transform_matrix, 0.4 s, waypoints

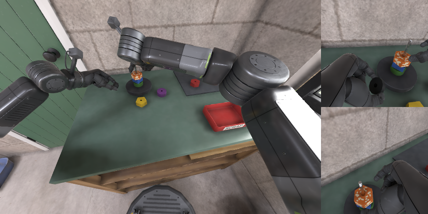R 640 131 147, 39 48 -79, 78 -63 0, 43, tips 16 7 124, 15 86 125, 6 43 74, -10 41 66, -22 39 60. L 563 237 97, 22 -63 -74, -94 -33 0, 18, tips 15 -24 124, 16 -69 125, 6 -45 63, -10 -43 56, -22 -42 51. Base. Head 2 39. Camera 160 5 403, 66 2 -75, 3 -100 0
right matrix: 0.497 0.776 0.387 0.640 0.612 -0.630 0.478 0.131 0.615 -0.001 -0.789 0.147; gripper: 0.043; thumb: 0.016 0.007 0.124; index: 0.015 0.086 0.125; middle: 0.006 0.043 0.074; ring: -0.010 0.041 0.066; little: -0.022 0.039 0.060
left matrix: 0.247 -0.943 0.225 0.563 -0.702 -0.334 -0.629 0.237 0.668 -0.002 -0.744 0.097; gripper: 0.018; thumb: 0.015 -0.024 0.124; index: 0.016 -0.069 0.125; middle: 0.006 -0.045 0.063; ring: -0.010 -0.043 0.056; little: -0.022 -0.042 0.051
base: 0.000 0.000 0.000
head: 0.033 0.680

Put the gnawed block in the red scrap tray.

right matrix: 0.549 0.720 0.426 0.649 0.568 -0.694 0.441 0.134 0.613 0.000 -0.790 0.129; gripper: 0.040; thumb: 0.016 0.008 0.124; index: 0.015 0.085 0.125; little: -0.021 0.039 0.060
left matrix: 0.248 -0.942 0.226 0.563 -0.701 -0.336 -0.630 0.238 0.669 -0.002 -0.743 0.097; gripper: 0.003; thumb: 0.015 -0.035 0.122; index: 0.017 -0.057 0.122; middle: 0.006 -0.044 0.062; ring: -0.011 -0.042 0.056; little: -0.021 -0.042 0.052
